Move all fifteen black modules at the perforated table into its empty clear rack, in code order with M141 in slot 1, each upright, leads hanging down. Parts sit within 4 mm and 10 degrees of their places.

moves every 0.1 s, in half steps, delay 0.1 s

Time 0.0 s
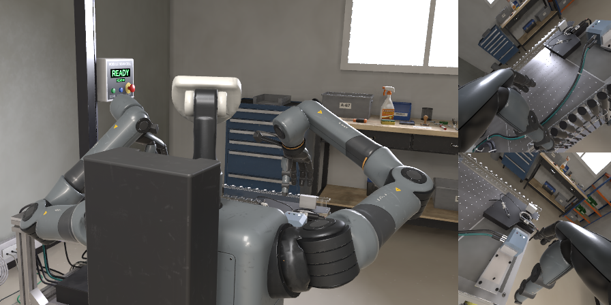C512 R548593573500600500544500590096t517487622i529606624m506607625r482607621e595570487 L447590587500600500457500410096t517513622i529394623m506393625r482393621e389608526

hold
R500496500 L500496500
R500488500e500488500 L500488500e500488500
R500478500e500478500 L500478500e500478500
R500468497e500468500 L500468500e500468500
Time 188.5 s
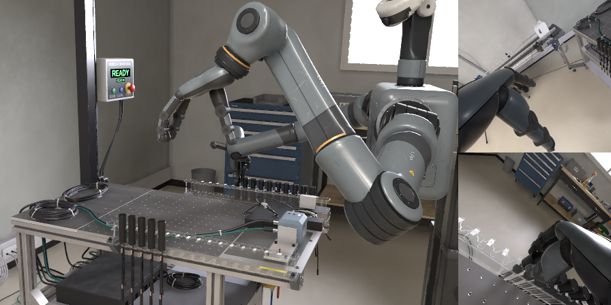C512 R511628714497600501534500594017t516529623i525564625m506562624r486543557e587560655 L488539463500600500598500478096t517513622i529394623m506393625r482393621e560557421

hold
hold
hold
hold
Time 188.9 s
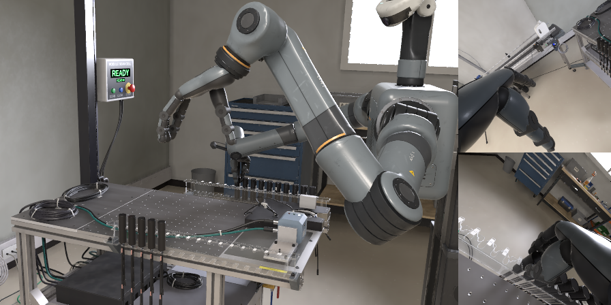C512 R511628714497600501534500594017t516529623i525564625m506562624r486543557e587560655 L488539463500600500598500478096t517513622i529394623m506393625r482393621e560557421

hold
hold
hold
hold
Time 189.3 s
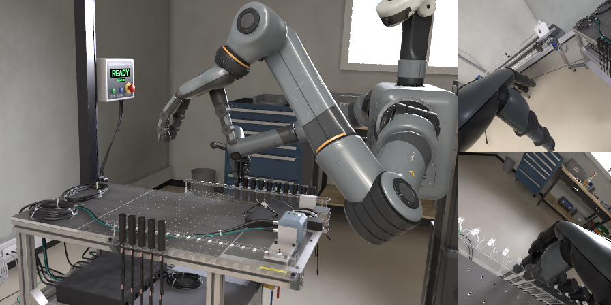C512 R511628714497600501534500594017t516529623i525564625m506562624r486543557e587560655 L488539463500600500598500478096t517513622i529394623m506393625r482393621e560557421

Rt501515495i499490497m500494498
Rt500505499i500497499m500498499
Rt500499500i500501500m500501500
R500496500t500499500i500502500m500501500
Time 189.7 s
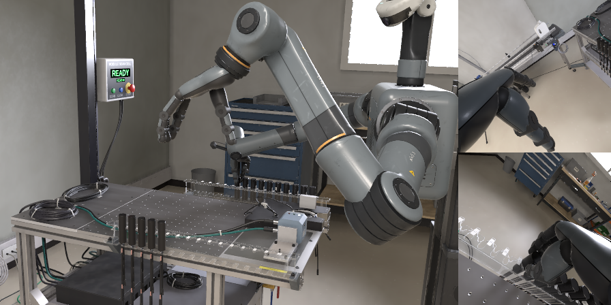C512 R511628714497600501534500594019t516528623i525564625m506563625r486543557e587560655 L488539463500600500598500478096t517513622i529394623m506393625r482393621e560557421

R500488500t500499500i500502500m500502500
R500476500t500498500i500502500m500502500
R501460498t501494500i501506500m500507500r500499502
R501452498t501489500i501510500m500512500r500499505e513472513
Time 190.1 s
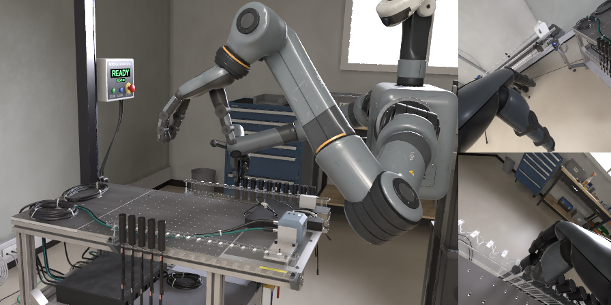C512 R511624714497600501534500594024t516526623i525567625m506566625r486543557e588558656 L488539463500600500598500478096t517513622i529394623m506393625r482393621e560557421

R500458500t501486500i501514500m500516500r500498506
R500470500i501511500r500499506
R500484500r500499505
R500494500
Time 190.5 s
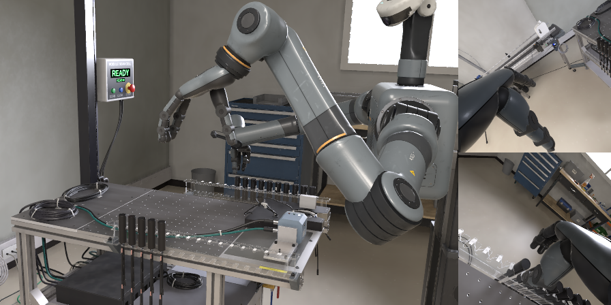C512 R511616714497600501534500594054t517512623i527582625m506582625r487540564e589554658 L488539463500600500598500478096t517513622i529394623m506393625r482393621e560557421

Rr500500502
hold
B501500499
B510500494
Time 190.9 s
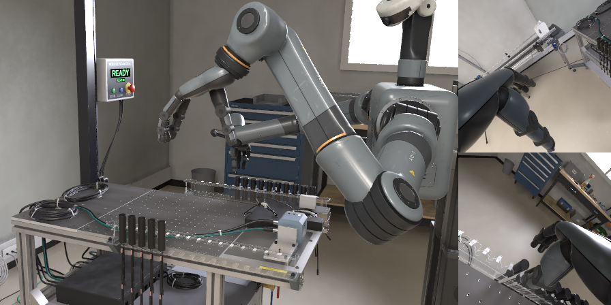C512 R511616714497600501534500594056t517510623i527583625m506583625r487540567e589554658 L488539463500600500598500478096t517513622i529394623m506393625r482393621e560557421

B524500484
B538499474
R491510506 L484506508 B546499468
B546499469
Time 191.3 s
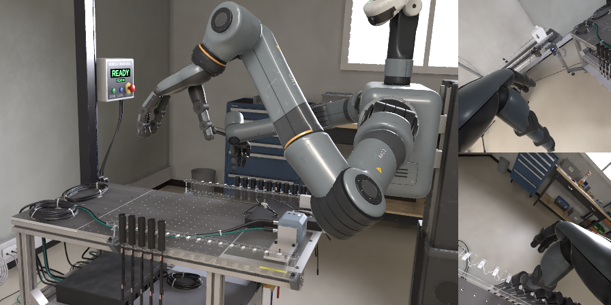C512 R509616727498600501542500591056t517510623i527583625m506583625r487540567e584554664 L465539478500600500596500471096t517513622i529394623m506393625r482393621e539557429

R500502503 B539499475
B523499484
R509490494 L514494491 B508500499
B502500518
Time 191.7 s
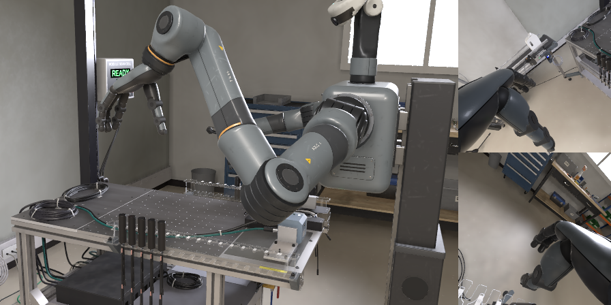C512 R508617734498600501545500589056t517510623i527583625m506583625r487540567e580554668 L454539488501600500594499467096t517513622i529394623m506393625r482393621e522557436

R508490493 B503500536
R494498495 L499502494 B506500551
B508500561
R490506500 L490504500 B509500564
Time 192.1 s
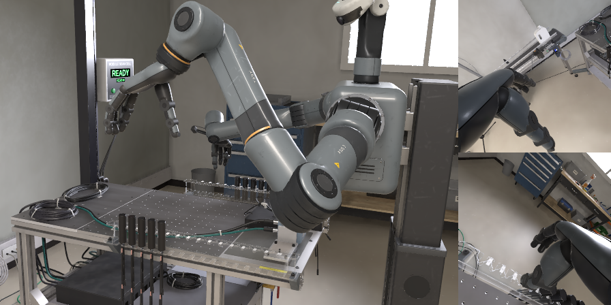C512 R481616720497600501533500594056t517510623i527583625m506583625r487540567e560554665 L462539468500600500598500480096t517513622i529394623m506393625r482393621e536557427

B509500562
B507500554
B505500541
R503500502 L500500503 B503500523
